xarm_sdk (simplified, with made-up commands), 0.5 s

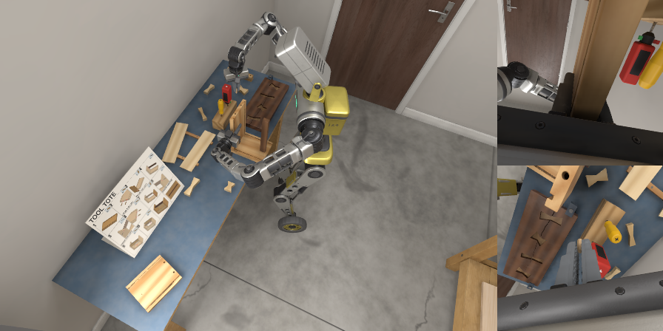R 403 -119 318, -1 0 -100, 93 37 -1, 6. L 390 -3 170, -37 -93 0, 93 -37 -1, 18. Base. Camera 306 1043 1473, 1 -52 -85, -100 -6 3
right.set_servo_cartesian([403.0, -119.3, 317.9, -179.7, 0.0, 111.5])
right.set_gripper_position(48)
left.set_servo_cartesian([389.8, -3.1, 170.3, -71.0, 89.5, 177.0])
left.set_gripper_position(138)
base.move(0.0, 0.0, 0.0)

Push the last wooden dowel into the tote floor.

right.set_servo_cartesian([399.2, -2.9, 337.1, -179.8, -0.2, 111.6])
right.set_gripper_position(3)
left.set_servo_cartesian([389.9, -3.0, 170.2, -79.5, 88.6, 168.5])
left.set_gripper_position(0)
